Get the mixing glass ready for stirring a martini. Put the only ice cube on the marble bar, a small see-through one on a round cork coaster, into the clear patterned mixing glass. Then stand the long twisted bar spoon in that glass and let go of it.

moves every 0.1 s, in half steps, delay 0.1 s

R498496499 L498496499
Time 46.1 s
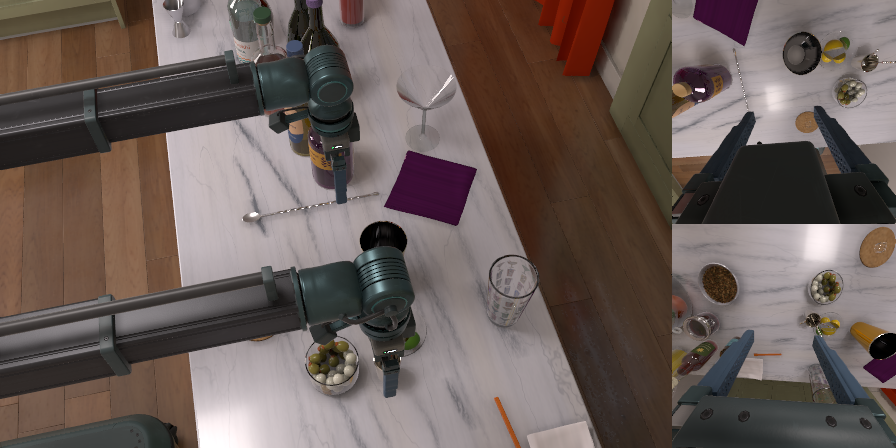C557 R509764359499600500481500598080e483701354 L491764442500600500520500402080e466701437

R495496502501496498500 L496496500
R489496506501490496500 L490496503499502497500
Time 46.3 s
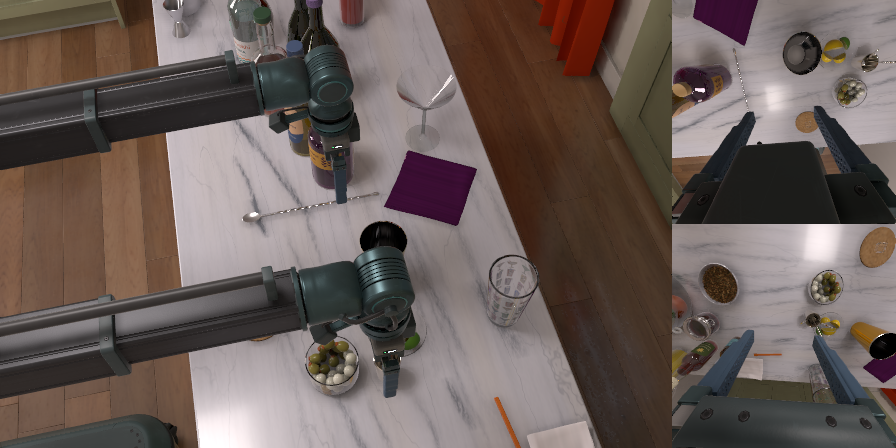C557 R508764359500600501480499598080e483701354 L491764442500600499520500402080e466701437

R480496513500476494500 L484496507499504493500
R472494521500462489500 L474494511497504490500
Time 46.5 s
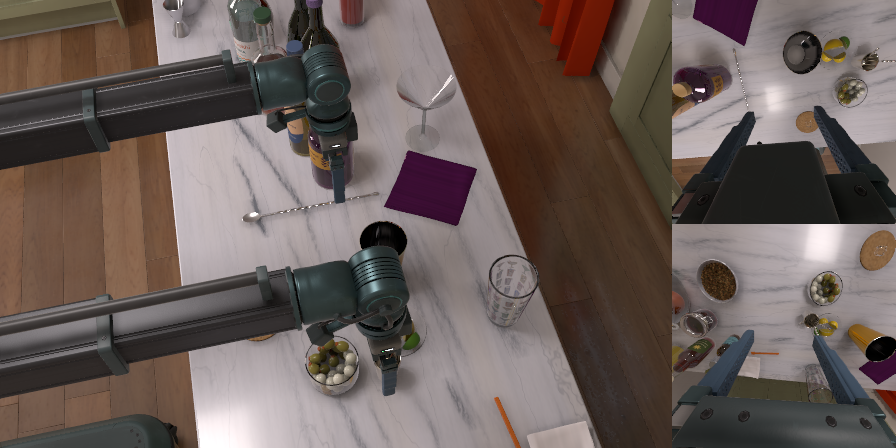C557 R507764361502600501472500596080e479701355 L490764443502600499518499402080e464701438

R462492530500448483500 L465494516496506488500
R450490538498436478500 L458492520496508483500
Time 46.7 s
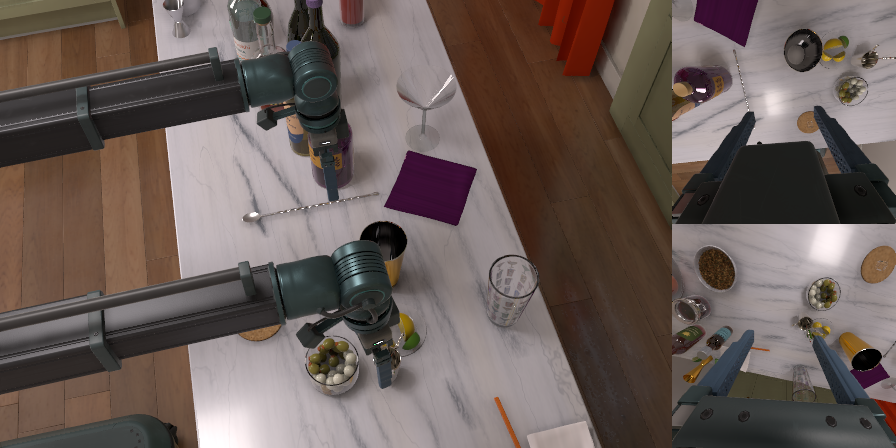C557 R503763364508600502454502589080e472701357 L486763445507600497516496401080e458701440

R443488544495428474500 L452490522495510481500
R443486544492424473500 L448488522495512481500
